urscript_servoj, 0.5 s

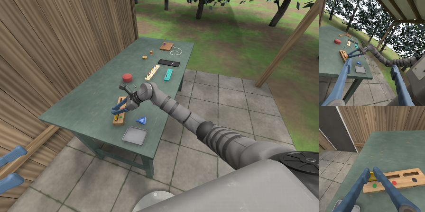R joints 39 14 -40 87 -133 74 -58, 600 82 93, 22 79 -57, 97 -26 0, 11. L joints -28 29 52 133 -81 94 -61, 307 303 287, 48 -87 -7, -81 -47 36, 124. Camera 95 -24 625, 64 -21 -74, -31 -95 0
servoj([0.6885, 0.2461, -0.7044, 1.5115, -2.3199, 1.2838, -1.0108]) # right
rq_move(233) # right
servoj([-0.4856, 0.5023, 0.9025, 2.3294, -1.4205, 1.6360, -1.0566]) # left
rq_move(0) # left

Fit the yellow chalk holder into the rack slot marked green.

servoj([0.6713, 0.2420, -0.7077, 1.4891, -2.3105, 1.2588, -1.0324]) # right
rq_move(255) # right
